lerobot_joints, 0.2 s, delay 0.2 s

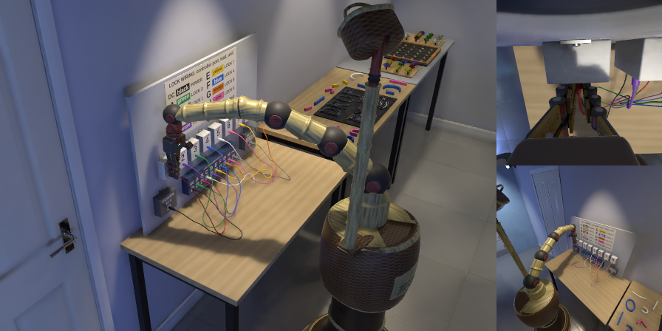R joints -35 50 7 45 -1 75 20, 692 470 276, 4 2 -100, 28 -96 0, 10. Torso joints 240. Base. Camera -832 1453 1453, 62 -57 -54, -67 -74 1
{"j1.pos": -35.5, "j2.pos": 50.0, "j3.pos": 6.9, "j4.pos": 45.1, "j5.pos": -0.6, "j6.pos": 75.3, "j7.pos": 19.5, "grip.pos": 8, "t1.pos": 240.3, "forward.pos": 0.0, "left.pos": 0.0, "turn_left.pos": 0.0}

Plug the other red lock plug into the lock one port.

{"j1.pos": -35.3, "j2.pos": 52.2, "j3.pos": 5.8, "j4.pos": 42.6, "j5.pos": -0.7, "j6.pos": 75.9, "j7.pos": 19.4, "grip.pos": 0, "t1.pos": 240.3, "forward.pos": -0.1, "left.pos": -0.1, "turn_left.pos": 0.0}
